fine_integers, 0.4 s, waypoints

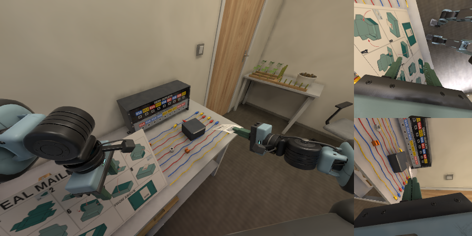R 489 -326 1012, 86 39 -34, 31 13 94, 0. L 334 155 1028, 0 0 -100, -100 2 0, 56. Base. Camera 165 -13 1385, 76 -12 -64, -15 -99 0
48931,-32605,101202,11822,18117,12798,15,33400,15506,102835,21979,-22432,56,5621,0,0,0

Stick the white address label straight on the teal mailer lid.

46719,-33832,102356,11805,18141,12831,0,33405,15511,102835,21983,-22438,53,5621,-5,24,2
